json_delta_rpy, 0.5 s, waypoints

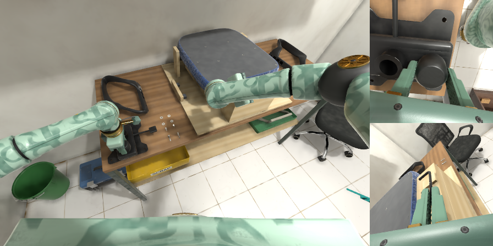R 575 -276 1040, 48 -83 -29, -81 -28 -52, 4. L 407 257 871, 1 4 -100, -97 -24 -2, 47. Base. Head 0 54. Camera 114 1 1447, 58 0 -81, 0 -100 0

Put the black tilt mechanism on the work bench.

{"right": {"position": {"x": 22.8, "y": -3.9, "z": -16.9}, "rotation": {"roll": 0.3, "pitch": 0.3, "yaw": 0.4}, "grip": 0.00}, "left": {"position": {"x": 0.5, "y": -0.7, "z": 1.3}, "rotation": {"roll": 0.4, "pitch": -1.0, "yaw": 0.0}, "grip": 0.34}}
